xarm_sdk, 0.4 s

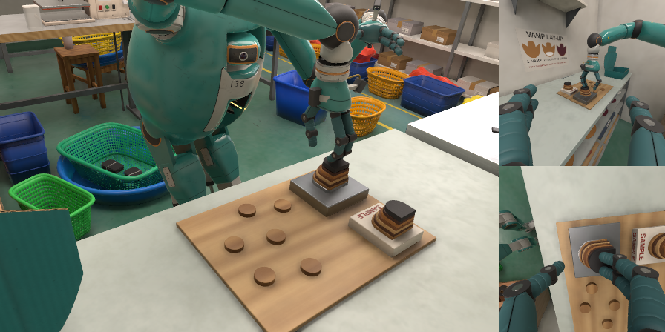R 503 -218 104, 4 5 -100, 93 -36 2, 51, tips 0 -34 146, 12 33 147, -12 33 146. L 434 124 233, 33 -94 -7, -94 -33 -4, 126, tips 0 75 145, 12 -74 147, -12 -74 147. Base. Camera 781 -884 482, -48 70 -52, 81 59 5
right.set_servo_cartesian([503.5, -218.3, 104.3, 179.1, -3.6, 69.0])
right.set_gripper_position(341)
right.move_thumb(0.0, -34.4, 145.6)
right.move_index(11.5, 33.1, 146.6)
right.move_middle(-11.5, 33.5, 145.5)
left.set_servo_cartesian([434.1, 124.0, 233.2, -148.7, -85.3, -102.1])
left.set_gripper_position(850)
left.move_thumb(0.0, 75.1, 145.4)
left.move_index(11.5, -74.1, 146.5)
left.move_middle(-11.5, -74.1, 146.5)
base.move(0.0, 0.0, 0.0)

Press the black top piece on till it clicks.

right.set_servo_cartesian([502.6, -218.9, 89.4, 179.5, -3.5, 69.0])
right.set_gripper_position(347)
right.move_thumb(0.0, -34.7, 145.6)
right.move_index(11.5, 33.3, 146.8)
right.move_middle(-11.5, 34.1, 146.2)
left.set_servo_cartesian([434.7, 123.9, 232.7, -149.4, -85.3, -101.4])
